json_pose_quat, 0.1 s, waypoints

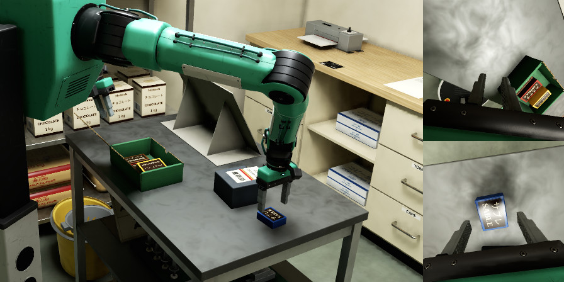R 375 -573 903, 0 0 -100, -89 46 0, 79. L 543 123 967, 1 -37 -93, 1 -93 37, 26. Base. Camera -1038 -996 1763, 83 37 -42, 43 -90 6
{"right": {"position": [0.375, -0.573, 0.903], "rotation": [0.000, -0.518, 0.856, 0.002], "gripper": 0.079}, "left": {"position": [0.543, 0.123, 0.967], "rotation": [0.190, 0.982, 0.006, 0.004], "gripper": 0.026}, "base": [0.000, 0.000, 0.000]}

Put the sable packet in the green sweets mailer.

{"right": {"position": [0.375, -0.574, 0.876], "rotation": [0.003, -0.511, 0.860, 0.000]}, "left": {"rotation": [0.188, 0.982, 0.004, 0.004]}, "base": [0.000, -0.001, 0.000]}
